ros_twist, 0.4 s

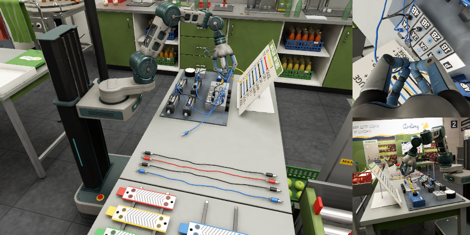R 633 179 1000, 29 -36 -89, 15 93 -33, 12, tips 0 -20 157, 9 0 153, 0 11 153, -16 0 155. Base. Camera 572 -1043 1584, -14 80 -59, 99 17 -1

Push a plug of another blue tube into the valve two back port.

twist: {linear: {x: 0.011, y: 0.002, z: -0.036}, angular: {x: -0.19, y: -0.16, z: 0.03}}
gripper: {position: 0.000}
thumb: {thumb_x: 0.000, thumb_y: 0.000, thumb_z: 0.000}
index: {index_x: 0.000, index_y: 0.000, index_z: 0.000}
middle: {middle_x: 0.000, middle_y: 0.000, middle_z: 0.000}
ring: {ring_x: 0.000, ring_y: 0.000, ring_z: 0.000}
cmd_vel: {linear: {x: 0.000, y: 0.000}, angular: {z: 0.000}}
